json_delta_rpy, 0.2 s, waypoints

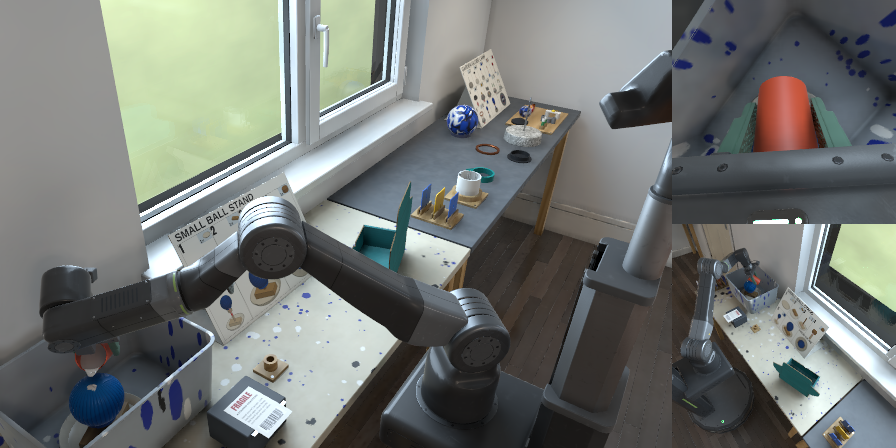R 673 378 175, 25 -26 -93, -72 -69 -1, 52. Base. Camera -146 806 976, 46 -72 -52, -84 -55 2

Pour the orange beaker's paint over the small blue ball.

{"arm": {"position": {"x": 0.1, "y": -8.9, "z": 0.9}, "rotation": {"roll": -1.6, "pitch": -0.8, "yaw": 0.0}, "grip": 0.44}, "base": {"forward": 0.0, "left": -0.2, "turn_left": 0.0}}
